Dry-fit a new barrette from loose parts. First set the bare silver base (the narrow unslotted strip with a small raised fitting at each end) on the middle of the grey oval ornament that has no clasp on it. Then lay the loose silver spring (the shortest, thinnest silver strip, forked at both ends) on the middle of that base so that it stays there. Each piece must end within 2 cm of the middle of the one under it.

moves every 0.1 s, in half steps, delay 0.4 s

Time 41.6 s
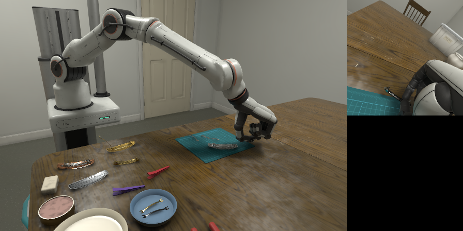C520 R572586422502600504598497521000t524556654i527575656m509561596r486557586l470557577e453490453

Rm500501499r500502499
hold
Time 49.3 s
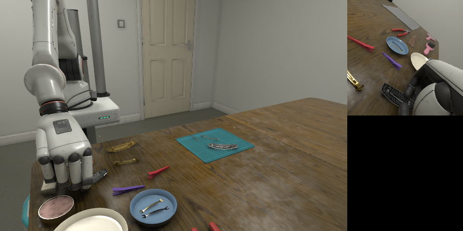C520 R443590363502600497559496420003t524548654i525585656m509561606r486556593l469556583e396452455

R501468502t500497501i500502501m500501503r500500503l500500503
R508458508499500496500m500500503r500500503l500500503
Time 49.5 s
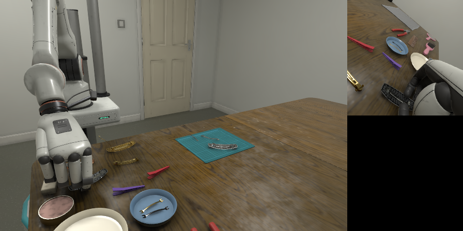C520 R443590363502600497559496420004t524548655i525585657m509561606r486557594l470555585e395452456

R517450516498496492500t500496501m500500503
R528444528495490483500m500500502r500500501l500500501
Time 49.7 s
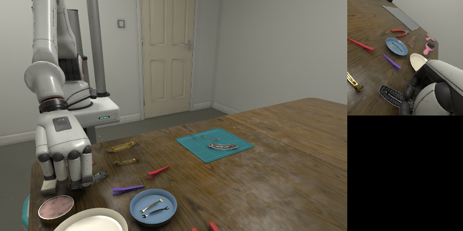C520 R443588363502600497559496420000t524552654i526583656m509561602r486557591l470556582e395451457

R537442536493484475500
R539448537492480471500
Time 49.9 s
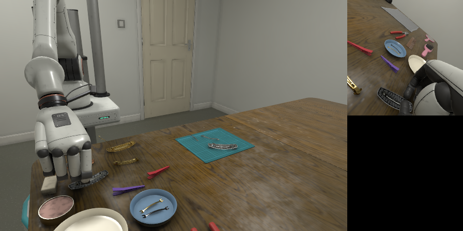C520 R443585363502600497559496420000t524553654i526582656m509561601r486557590l470556581e394450459

R540458535492478469500
R540466535492478469500
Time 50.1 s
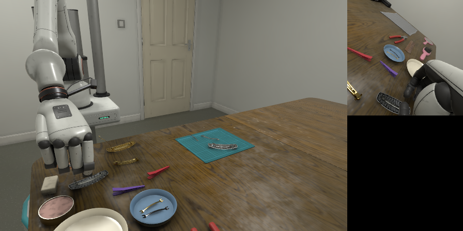C520 R445580365505600496560494420002t524549655i526585657m509561604r486557593l470556584e393449463

R540470535492476469500
R543474536492476469500
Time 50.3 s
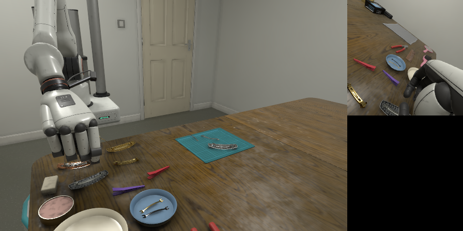C520 R450574368513599494564486424003t524549655i526585657m509561605r486557594l469556584e391447468

R543478536492476471500
R546480539491474473500
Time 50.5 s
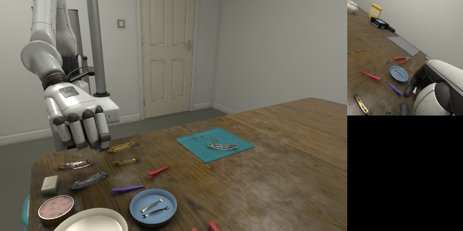C520 R455569372524597492568477430003t524549654i526585657m509561605r486557594l469556584e390446471

R549482543491470473500
R554486546491468475500
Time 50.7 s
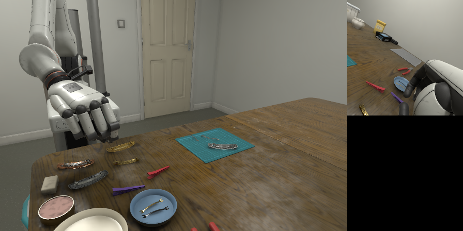C520 R460565376535593491571467437003t524549654i526585657m509561605r486557594l469556584e390446471

R558486546492468479500
R563488549490466486500
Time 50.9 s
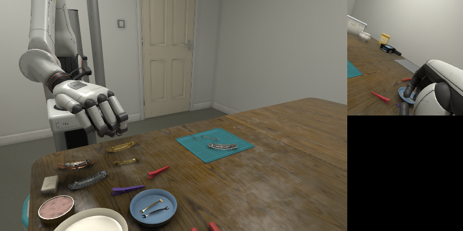C520 R465562380545589491572458445003t524549655i526585657m509561605r486557594l469556584e390447469

R564492551489464490500
R566494555489464499500
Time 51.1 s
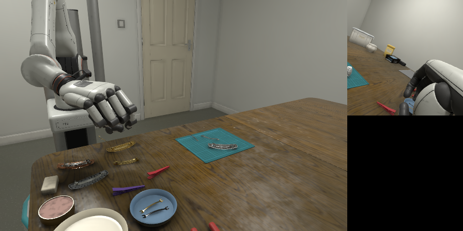C520 R471560385553584492573449455003t524549655i526585657m509561605r486557594l469556584e391448466

R566498555489464505500
R564498551489466511500
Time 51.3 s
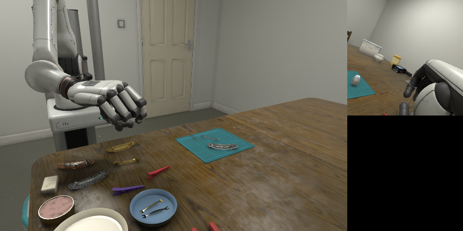C520 R477558390560580496574443465003t524549655i526585657m509561605r486557594l469556584e393449463

R559502548490468517500
R554504546489472522500
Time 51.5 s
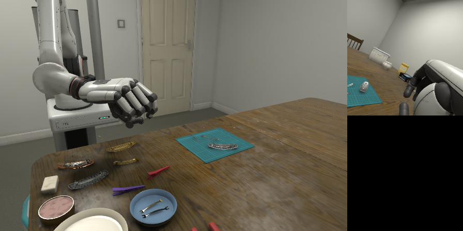C520 R485557395562578500576439478003t524549655i526585657m509561605r486557594l469556584e395450461

R553506544487474522500
R550508540490474523500
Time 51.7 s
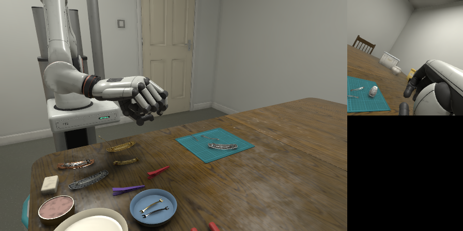C520 R492557401560580505580441491003t524549655i526585657m509561605r486557594l469556584e398450460

R548510541490474525500
R548514539488476526500
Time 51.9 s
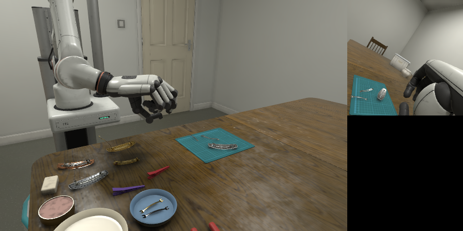C520 R498557407554584508584446503003t524549655i526585657m509561605r486557594l469556584e400451461

R546516539488478526500
R546522539489478528500
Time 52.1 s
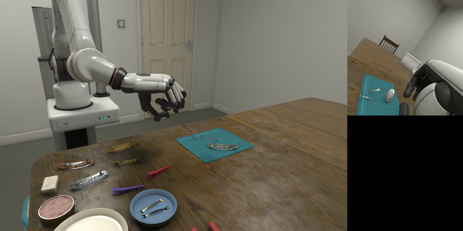C520 R503559411545589509588454514003t524549655i526585657m509561605r486557594l469556584e402451462

R548526541489480528500
R543532538489484522500
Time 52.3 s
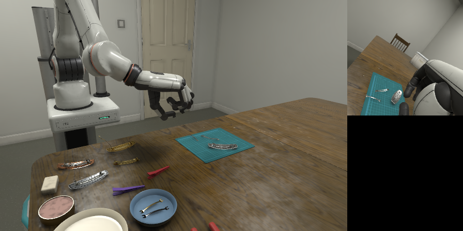C520 R508560416535593510590464524003t524549655i526585657m509561605r486557594l469556584e406451462

R537534531492488517500
R525530522494492510500
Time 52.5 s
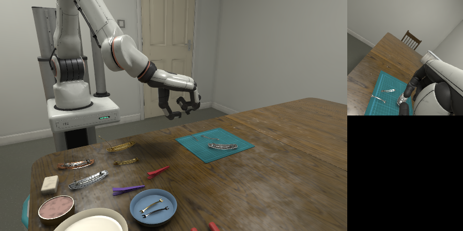C520 R513563420524597508591475533003t524549655i526585657m509561605r486557594l469556584e410453462

R515522517
R505510509500500500500
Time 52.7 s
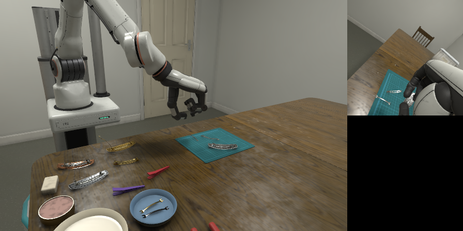C520 R518566424512599506590486541003t524549655i526585657m509561605r486557594l469556584e415455462

hold
hold
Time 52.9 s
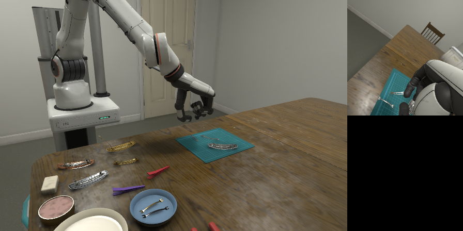C520 R522570427505600503589494546003t524549655i526585657m509561605r486557594l469556584e420457461

hold
hold
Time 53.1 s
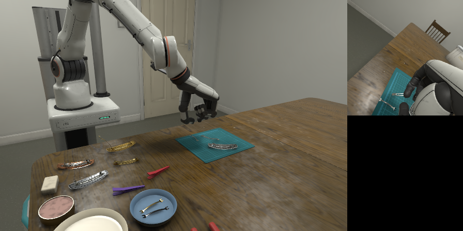C520 R524573429503600501588497547003t524549655i526585657m509561605r486557594l469556584e423458461

hold
hold
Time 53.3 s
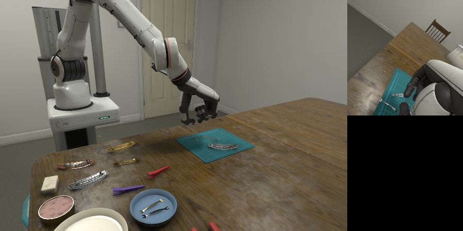C520 R524573429502600502588497547003t524549655i526585657m509561605r486557594l469556584e423459461

hold
R494520510
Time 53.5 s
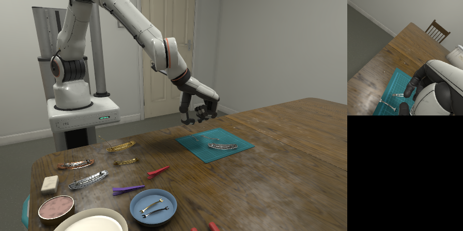C520 R524573429503600502588497547003t524549655i526585657m509561605r486557594l469556584e423459461

R490542517
R491554521
R494550516
R494542510
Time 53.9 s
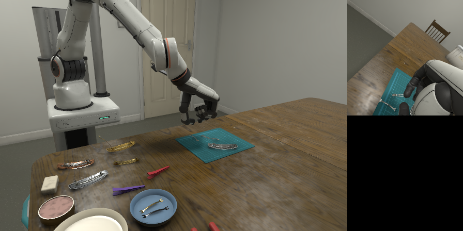C520 R524573429503600502588497547003t524549655i526585657m509561605r486557594l469556584e423459461

R495528503
R497520503
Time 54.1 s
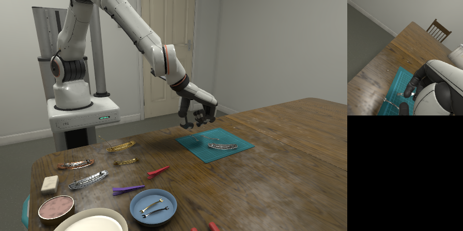C520 R523579431503600502588497547003t524549655i526585657m509561605r486557594l469556584e424459461

R497516503
R498510501
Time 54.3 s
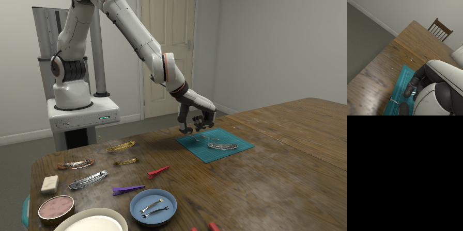C520 R523585433502600502588497547003t524549655i526585657m509561605r486557594l469556584e426460460

R498506499
hold
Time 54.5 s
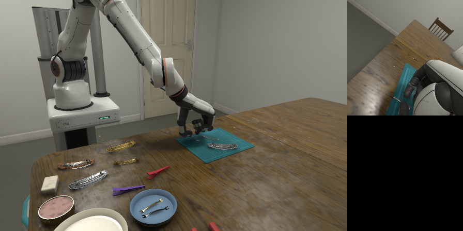C520 R522588433503600502588497547003t524549655i526585657m509561605r486557594l469556584e427461459

R498500501
hold
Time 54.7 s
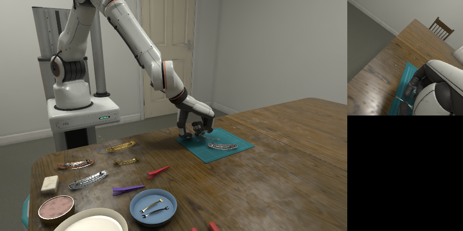C520 R522590434503600502588497547003t524549655i526585657m509561605r486557594l469556584e428462459

hold
Rt500505500i500495500
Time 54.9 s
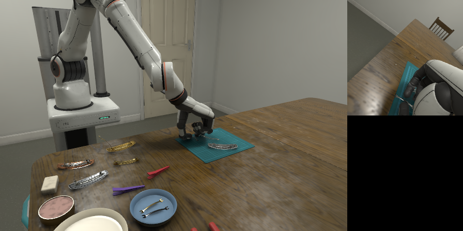C520 R522590433503600502588497547003t524549654i526585656m509561605r486557594l469556584e428462458

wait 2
Rt500503500i500496500
Rt500503500i500496500
hold
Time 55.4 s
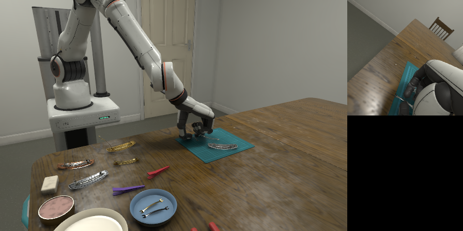C520 R522590433503600502588497547000t524551654i526583656m509561605r486557594l469556584e428462458

Rt500503500i501496500
Rt500504500i501496500
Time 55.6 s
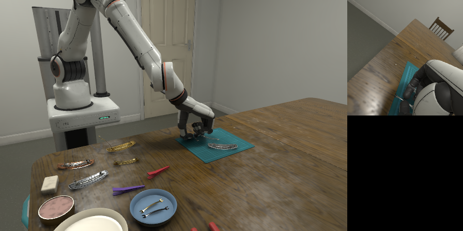C520 R523590433503600502588497547000t525554654i526580656m509561605r486557594l469556584e428463458

Rt500499500i500500501
Rt500502499i500498499m500501498r500501498l501500498
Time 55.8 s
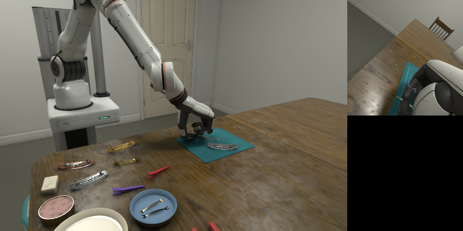C520 R523590433503600502588497547000t524555654i526578656m509561605r486557594l469556584e428463458

Rt500502498m500499495r500500496l501501496
Rt500503499i500497499m500500495r500500496
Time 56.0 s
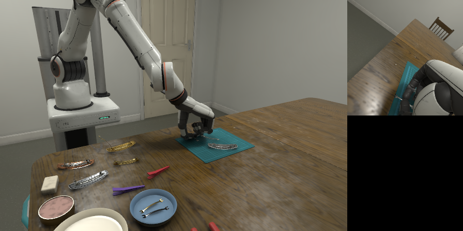C520 R522590433503600502588497547000t525557654i527577656m509561605r486557594l469556584e428463458

R498496501m500500495r500500496l501501496
R498490501m500500495r500500496l500501497
R498486501m500500496r500500496l500501497
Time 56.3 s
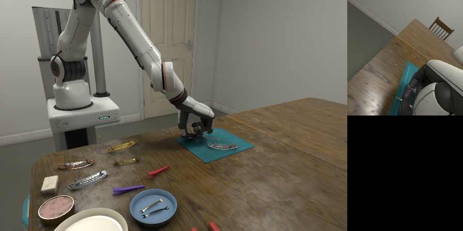C520 R522590433503600502588497547000t524557654i527576656m509562605r486557593l470556584e428462458

R498480501t500503499i500498499m500500496r500501496l500501497
R498478499m500500496r499501496l500501497
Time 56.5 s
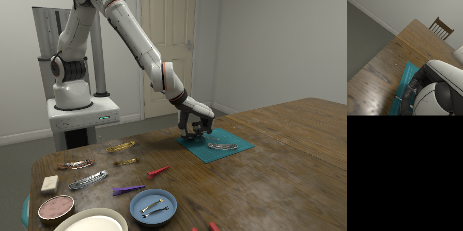C520 R522590433503600502588497547000t524557654i527575656m509561601r486557590l470557581e428463458

R498474501m500501496l500501497
R498474501r499501498
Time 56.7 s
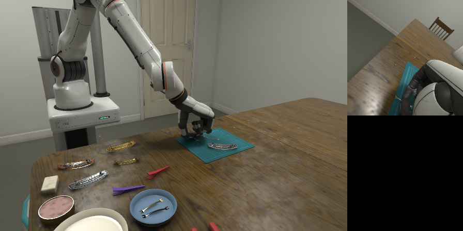C520 R522590433503600502588497547000t524558654i527574656m509562598r486557588l470557579e428462459

R498474501t501503499m500502498r500502498
R498480501m500501499
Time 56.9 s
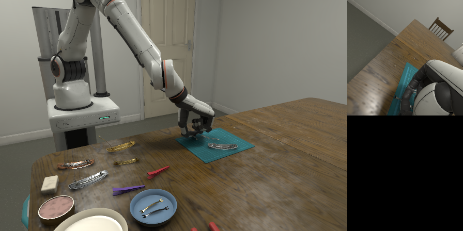C520 R522588433503600502588497547000t524558654i527574656m509562596r486557586l470558577e427462459

R498488501
hold
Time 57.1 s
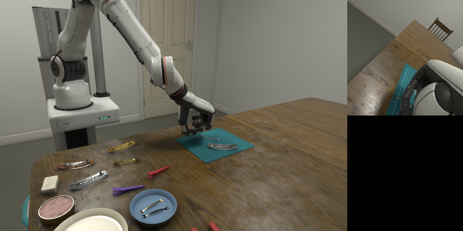C520 R522586433503600502588497547000t524559654i527574656m509562593r486558583l469559575e426461460

hold
R488476493501502498500
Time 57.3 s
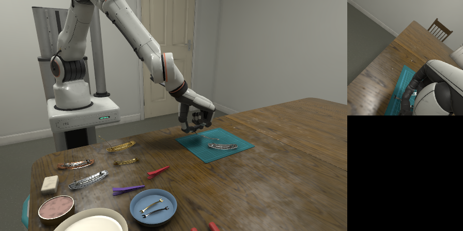C520 R522583433503600502588497547000t524559654i527574656m509563592r486559582l469559575e425460461

R476452482504504491500
R463434469507510481500
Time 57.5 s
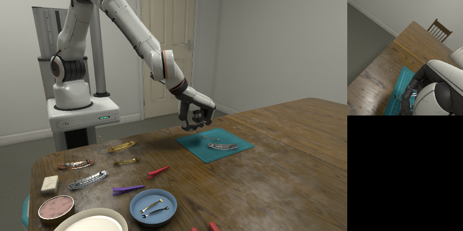C520 R522582433503600502588497547000t524559654i527574656m509563591r486559582l469559574e425459461

R452436461510516475500
R449442458513520472500
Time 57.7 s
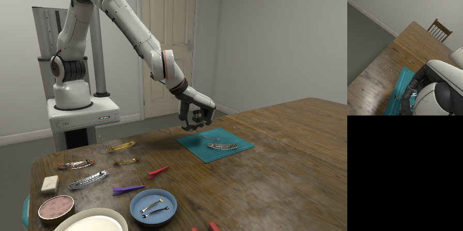C520 R522582433503600502588497547000t524559654i527574656m509563591r486560582l469559574e425459461

R449456458513522472500
R450466460513524472500
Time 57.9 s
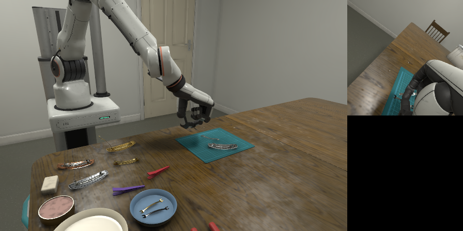C520 R520577431506600503589493545000t524559654i527574656m509563591r486560582l469559574e421457462

R450472460514524474500
R450476460512524474500
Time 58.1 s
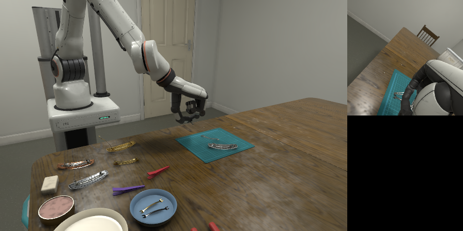C520 R516570428516599505590484540000t524559654i527574656m509563591r486560582l469559574e415454463

R449478458512526476500
R444482455512526476500
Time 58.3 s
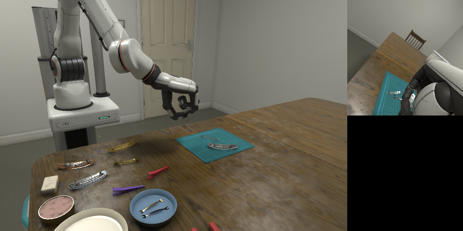C520 R512565423527596509591472531000t524559654i527574656m509563591r486560582l469559574e409452463

R441484452513528478500
R438488448514530482500
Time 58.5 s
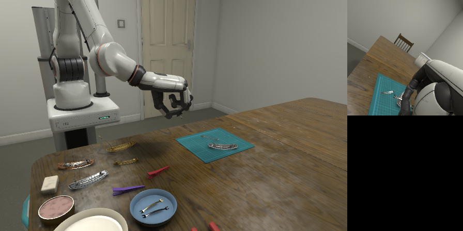C520 R507561419538592510589461522000t524559654i527574656m509563591r486560582l469559574e405451463

R436490449513532486500
R432494446512534492500
